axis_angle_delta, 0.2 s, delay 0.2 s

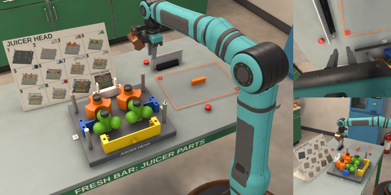R 719 49 128, 0 1 -100, -100 3 0, 26. Base. Camera -253 559 884, 66 -32 -68, -45 -89 -1

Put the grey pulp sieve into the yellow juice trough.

position: 3.0 -10.9 -1.9; rotation: -0.93 -0.36 -0.11 0.4
base: 0.0 0.0 0.0
